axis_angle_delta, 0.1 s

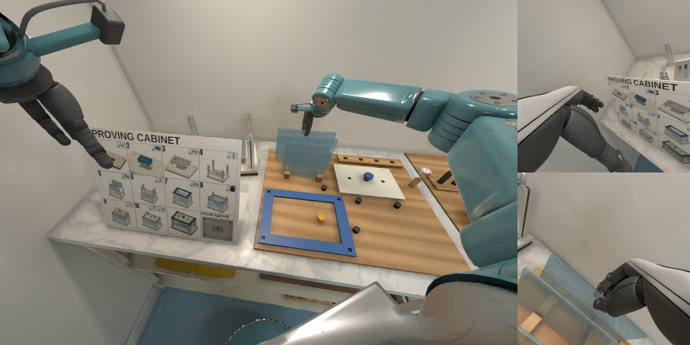R 630 -421 132, 0 0 -100, 87 -50 1, 0, tips 15 41 124, 24 55 125, 6 55 125. L 458 140 343, 0 0 -100, -82 -57 0, 96, tips 15 12 123, 21 -106 124, 4 -106 125. Base. Head -22 46. Camera 157 -30 507, 65 -26 -72, -37 -93 0

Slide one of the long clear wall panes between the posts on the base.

right position: 0.0 0.0 2.7; rotation: 0.29 -0.96 0.00 0.1; thumb: 0.2 1.5 -0.6; index: -0.2 -0.7 -0.3; middle: -0.1 -0.7 -0.4
left position: 0.0 0.0 0.0; thumb: 0.0 0.0 0.0; index: 0.0 0.0 0.0
base: 0.0 0.0 0.0
